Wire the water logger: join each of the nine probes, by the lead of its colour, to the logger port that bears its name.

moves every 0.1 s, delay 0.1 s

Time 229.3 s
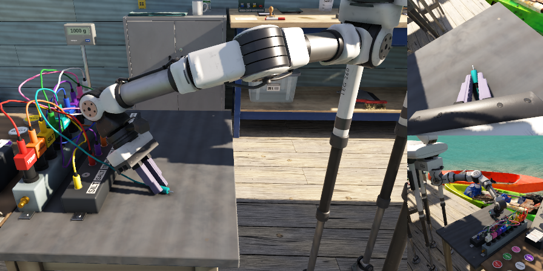C527 R475619412555580474458500409014e526540408

hold
R500507499500500501500
hold
hold
R500495499500500502500
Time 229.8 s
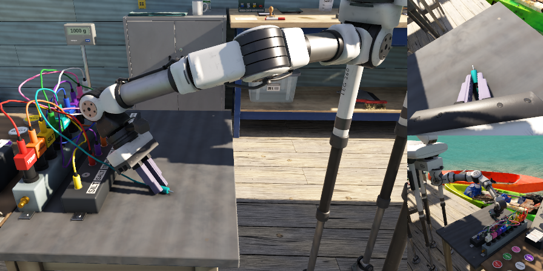C527 R475619412555580475458500409013e526541408

R499483499501500504500
R495470498505500510500e518474485
R492467499508499517500e527470478
R490472498510498522500e533474473
R488479498511498523500e536481473
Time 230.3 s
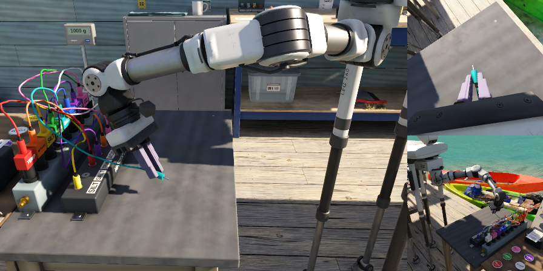C527 R472606411534593484459500409013e537529398

R487481498510498523500
R488481498510498523500
R487482498510498524500
R486482499510498524500
R484482499509497523500e534503482
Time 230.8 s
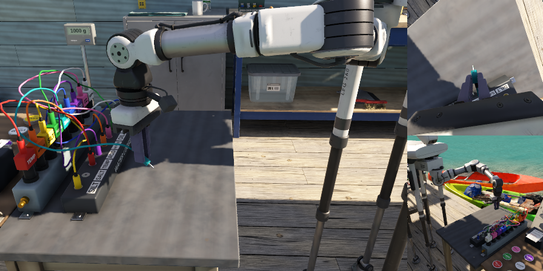C527 R464595410491600503463500407013e556525385

R483482500509496523500e533505484
R480483501508495524500e529509486
R478485501508494524500e525513488
R474488502507492523500
R470491503506490523500
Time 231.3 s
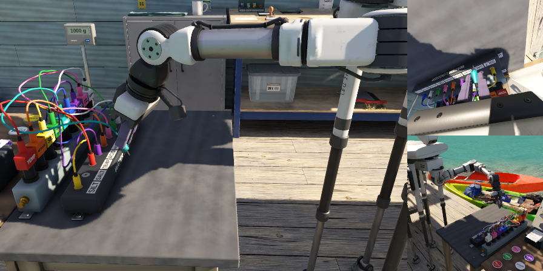C527 R453586411449585514473500404013e570530379

R464497505504488522500
R461504506503487521500
R464514507502489518500
R471522505501491513500
R481522502500495507500
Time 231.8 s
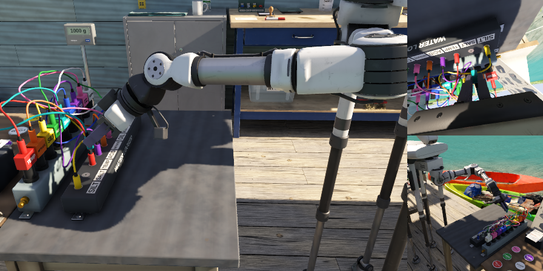C527 R435590414422562506493500400013e565541379

R489519501500498503500e492516502
R496514499
R499509500
R500504500
hold
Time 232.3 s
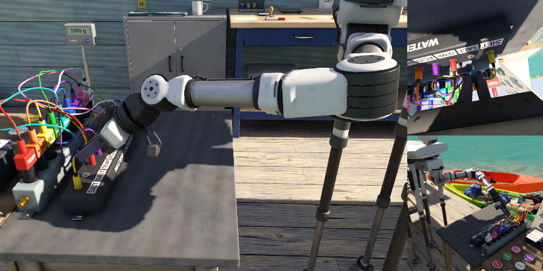C527 R432596414420560505494500400013e563546379

hold
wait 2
R500506500
R499511500
R499511500
R500508499
